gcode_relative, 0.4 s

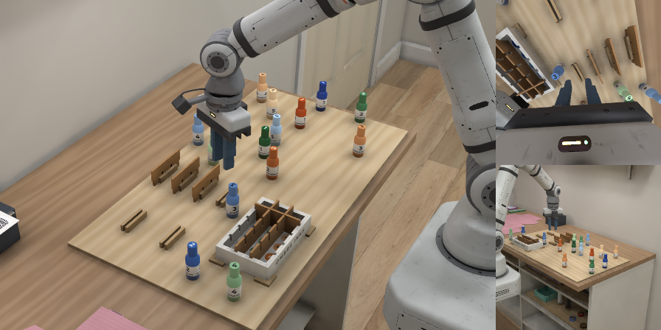R 536 162 112, -1 0 -100, 94 -34 -1, 26. Camera -103 1093 894, 43 -69 -58, -84 -55 3

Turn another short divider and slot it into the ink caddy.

G91 G1 X32.2 Y-4.0 Z-12.0 A0.1 B-0.1 C16.1 S26.0
